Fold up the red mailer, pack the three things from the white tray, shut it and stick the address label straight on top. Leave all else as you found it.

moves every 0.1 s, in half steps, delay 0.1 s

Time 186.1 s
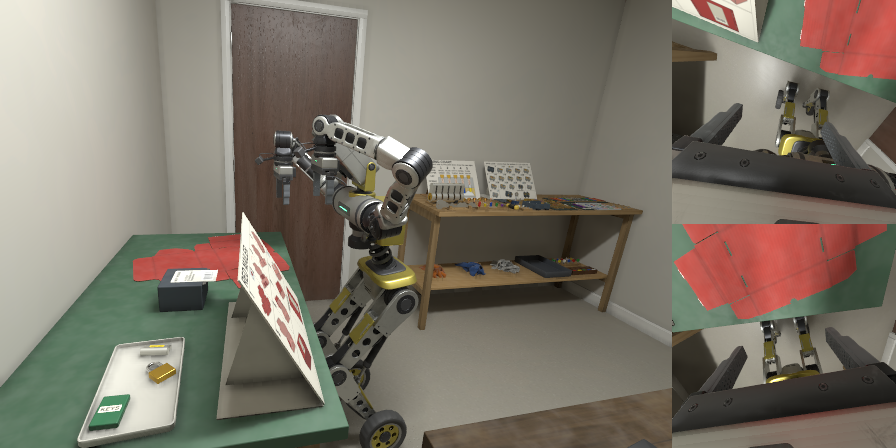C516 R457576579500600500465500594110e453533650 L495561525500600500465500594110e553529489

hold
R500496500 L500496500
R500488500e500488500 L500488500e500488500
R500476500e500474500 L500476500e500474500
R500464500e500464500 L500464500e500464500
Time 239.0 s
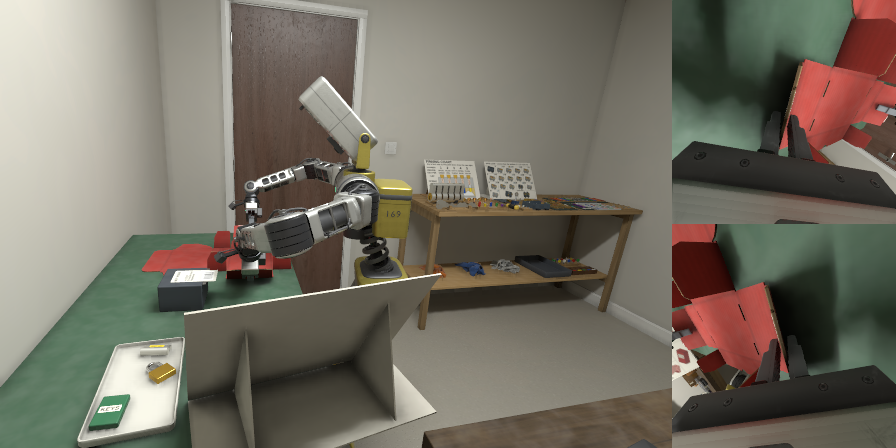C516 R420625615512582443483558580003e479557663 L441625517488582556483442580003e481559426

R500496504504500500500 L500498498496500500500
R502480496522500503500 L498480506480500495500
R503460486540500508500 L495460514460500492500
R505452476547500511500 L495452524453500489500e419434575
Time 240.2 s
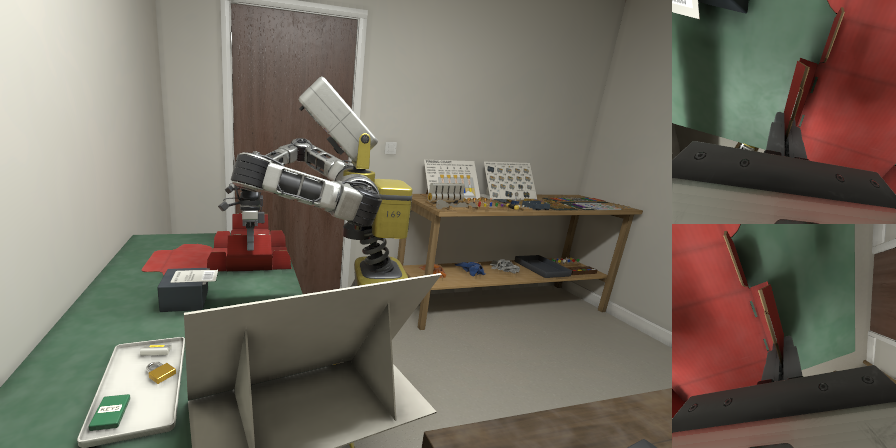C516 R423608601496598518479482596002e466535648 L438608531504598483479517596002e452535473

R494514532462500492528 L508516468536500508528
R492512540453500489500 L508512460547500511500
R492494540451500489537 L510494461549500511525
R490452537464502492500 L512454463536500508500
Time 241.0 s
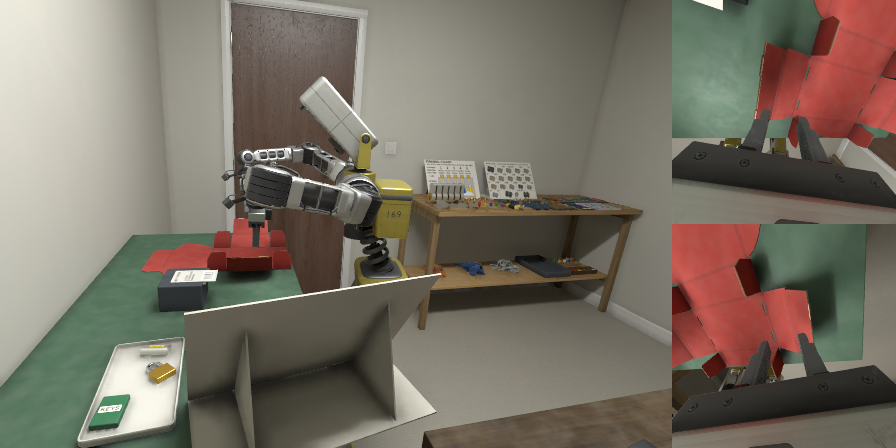C516 R415597608508598480480522596039e475540658 L446597524491597521480478595038e468537441

R431522420527498490500e405490380 L563520580471498510500
R434544424529498492500 L562540576471498512500
R440554432526498494500 L554552567475496511500e467480652
R464536460514498495500 L532536540486498505500
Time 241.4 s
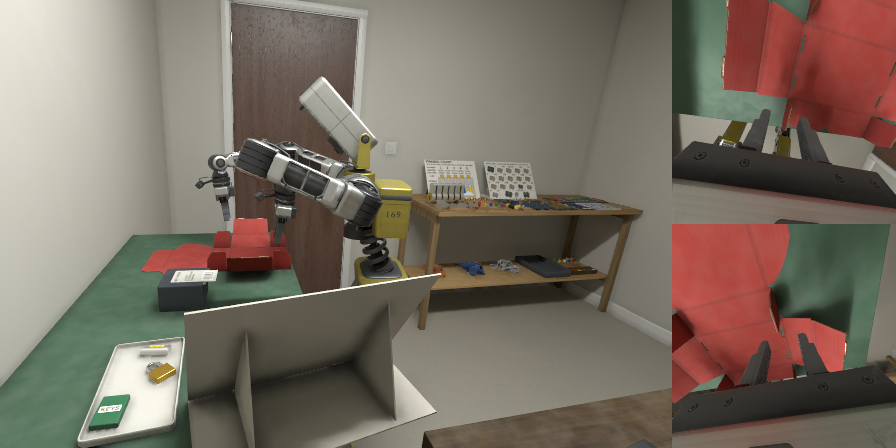C516 R400603591516599500479504598039e454538632 L459603541483599499479497598038e456527470

R489512487 L511510513
R500502500502500502500 L502500500502500500500
L500500500
hold
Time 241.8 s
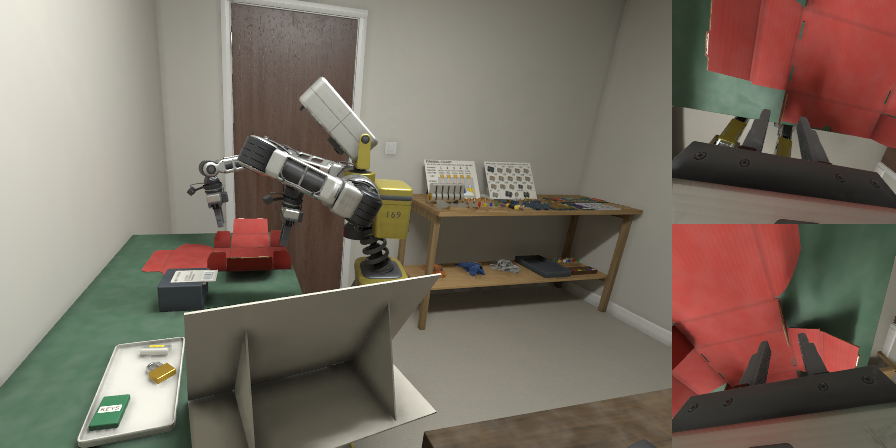C516 R397606587517599504479500598039e449541622 L462606544481598496478500598038e454526482

hold
hold
R498526500500500496493 L498526500498500504494
R494552500500500492485 L496552500497500510486
R494564500503500490500 L496562500497500512500
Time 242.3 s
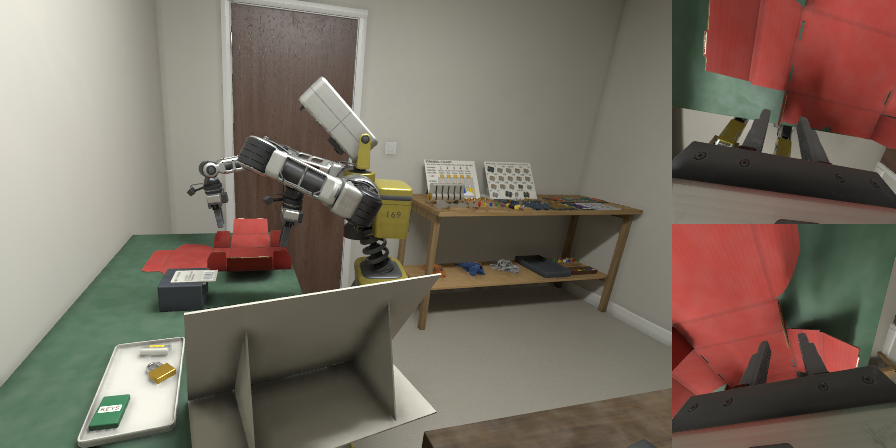C516 R397608588518598504479500598033e449543621 L462608544480598495478500598032e454527483

R496558500502500492488 L498556500499500510488
R498536500 L498534500500500506500
R498512500500500498488 L500512500500500502488
L500500500
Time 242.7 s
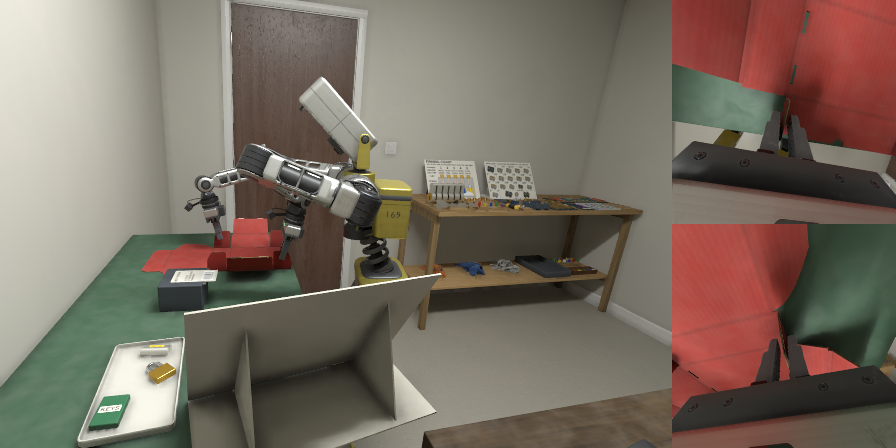C516 R396620588523597505479500598012e446551616 L461619544473596494478500598012e452532489

L498498498500500496500
L490494497506500474500
L482490495511500453500
L478490493513500445500
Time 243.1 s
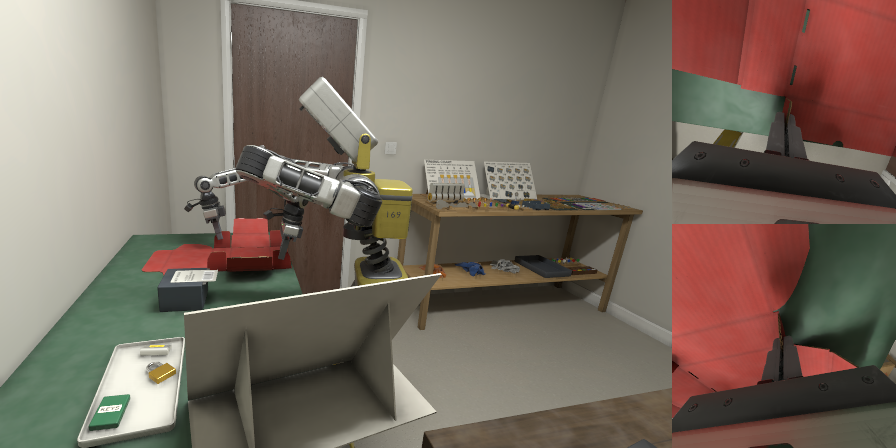C516 R396620588524597505479500598002e446551615 L460619544481598495479500598002e451533485

L478492495511498445500
L476496495511498443500
L476500495511500443500
L476504495511500443500
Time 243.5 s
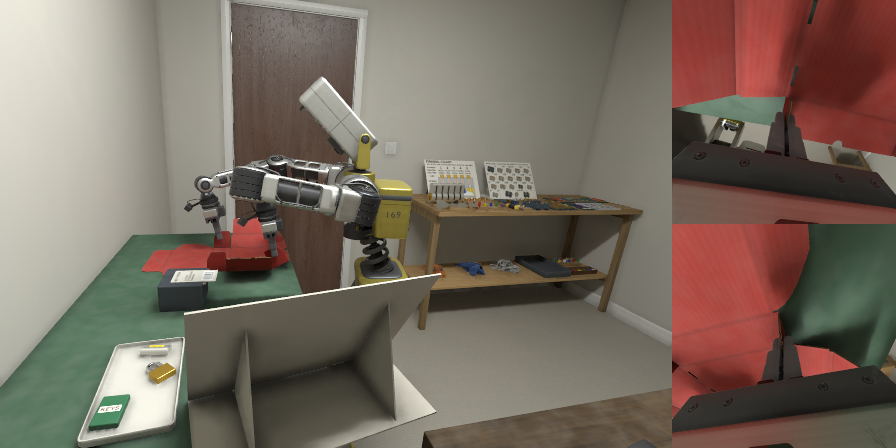C516 R396620588523597505479500598002e446551616 L455617543524597505479500598002e451545471

L476504495511498443500
L476508495511498445500
L480510495511500453518e494552534
L498504500501500490500
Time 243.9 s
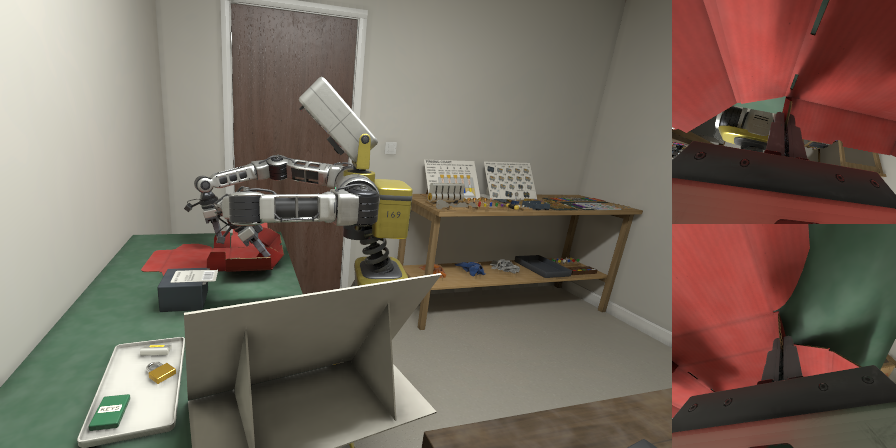C516 R396620588523597505479500598002e446551616 L449617542562577514478500598002e449560472

L512490503492500532522
L502452500491508546500
L484424497495518544513
R500500500 L488436497502532540500
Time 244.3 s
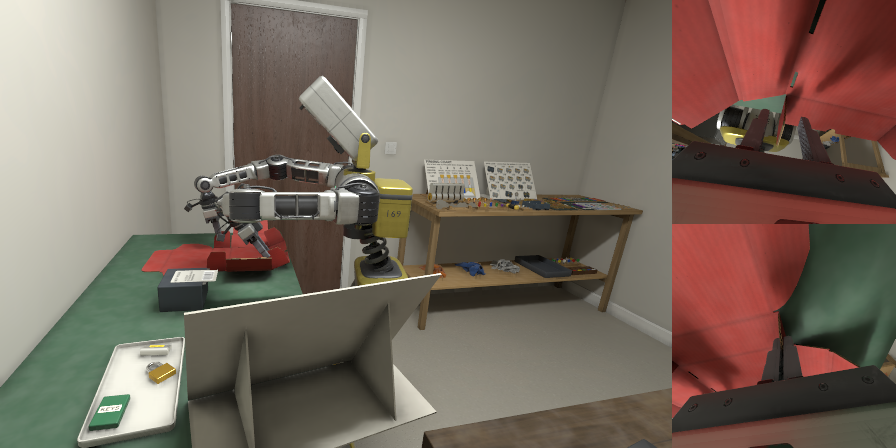C516 R396620587524597505479500598002e446551615 L449613542554584511481499598041e450554471

R502498500500500504500 L504462500504544536511e508444502
R506494502497500518500e513472543 L512478503504544530500e506458504
R510490505494500532500 L514486503505538524500
R514490505492500538500 L512488505505536522510
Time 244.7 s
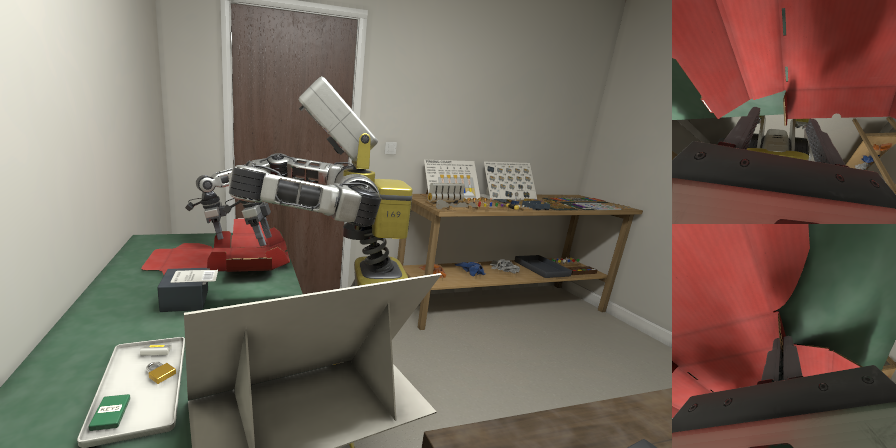C516 R396619588518598505479499598002e448548620 L449603541530595501511495599065e451541472

R518490505489500545500 L512490503503542524500
R524490505489500551500 L512492503502548528510
R528492506487498557500 L512498503500554528500
R528496506487498557500e560488574 L510502503498558526510
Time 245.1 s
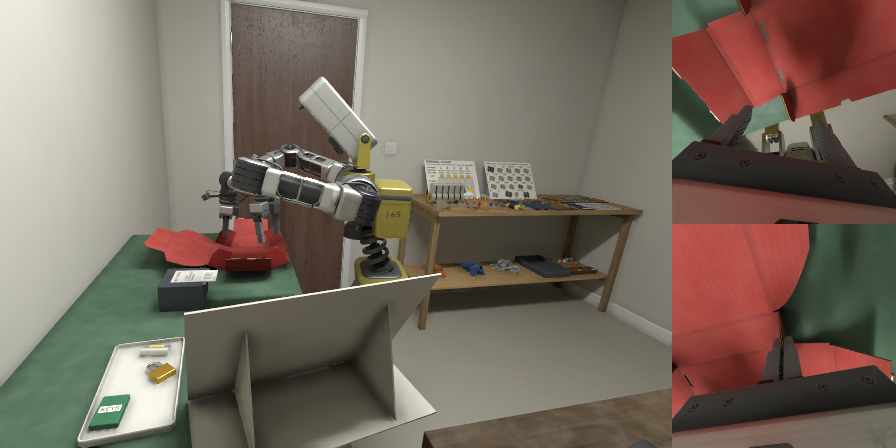C516 R400617589484599498480499598002e458540639 L452601542510599498543498590085e452537472

R520498501490498537500 L508508502497558522500
R510500497 L506514502493560520509e501486518
R500502498500500502500 L502520500491560517500
L500524500489558517506
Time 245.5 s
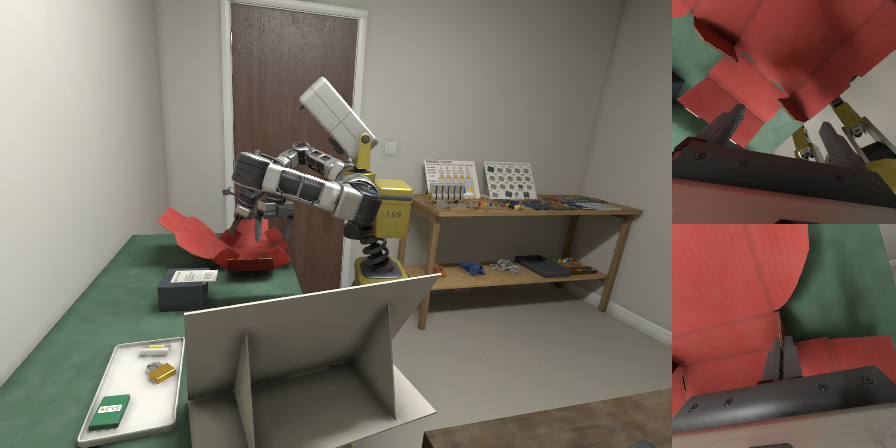C516 R405616589458590491479500598002e466539649 L454603543490599495578511562104e452534475

L500544500489552515500
L502566500491546512500
L502550500496528508500
L500518500
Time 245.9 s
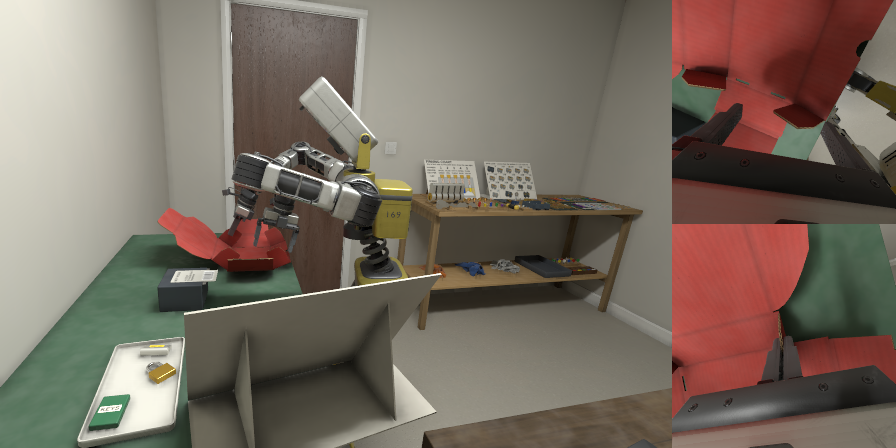C516 R405616589458590491479500598002e466539649 L454613543476597494594524525110e451537479

L500502500
hold
hold
L490488497
L478474497
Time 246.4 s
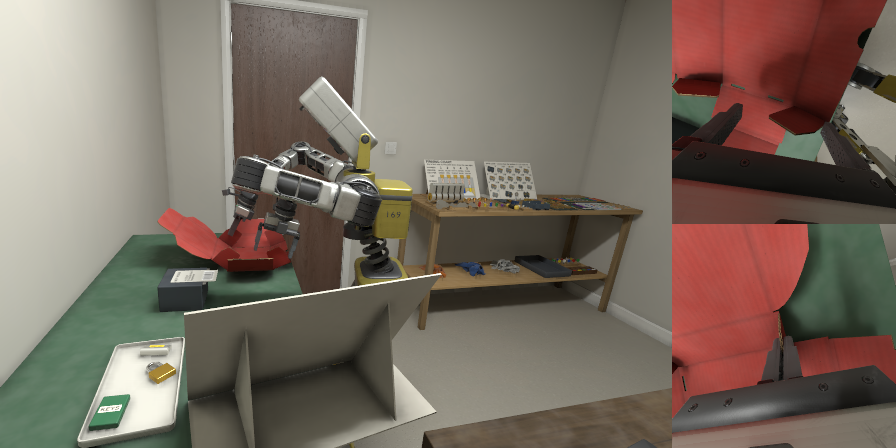C516 R405616589458590491479500598002e466539649 L454615543475597494594526521110e450538480

L468472494
L464478492
L460484492
R500502500500498502500 L456490491
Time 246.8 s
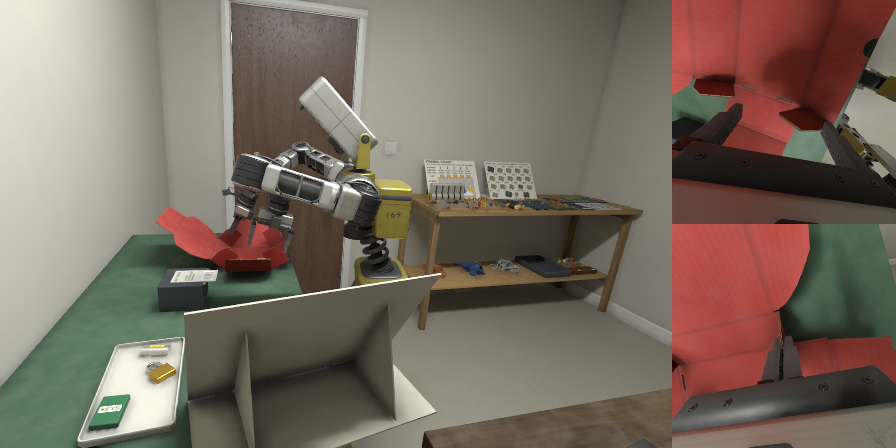C516 R404616589458590491480500598002e466539649 L448610541475597494594525521110e451536476

R506502500499498512500 L455498489
R512502503496498526500e524532533 L455508489e500504492
R516502503494498530500 L455518489e500504494
R514502503494498528500 L455526489
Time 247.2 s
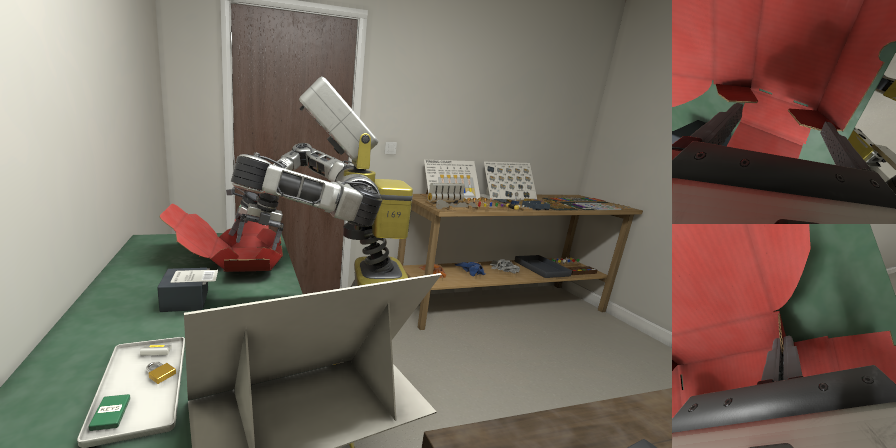C516 R406616590449585490480499598002e469542653 L439607540476597495595524521110e452536473

R510504503495498522500 L461528490498500498500
R508502502497498518500 L473528490501500490500
R506502500497498512500 L484528493503500488500
L492526496503500488500
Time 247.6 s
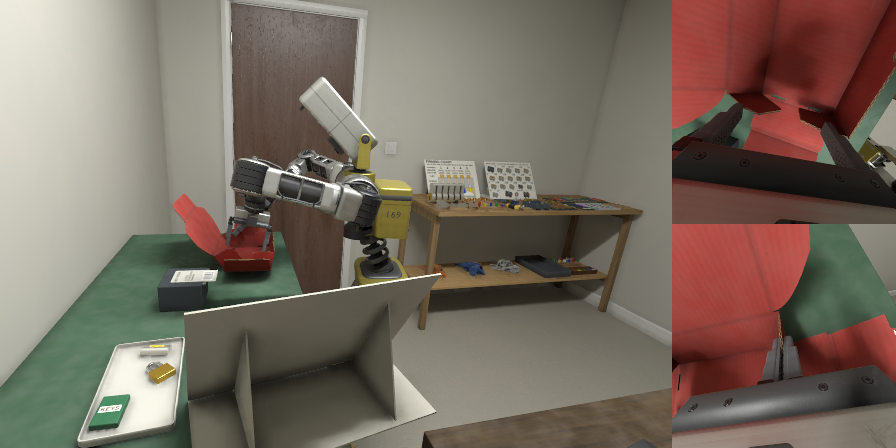C516 R408616590434574486479500598002e474549658 L431610538482598496596519522110e452539471

L498526498503500488500
R500502500502498500513 L498528498503502488500
L500526498500502492500
hold
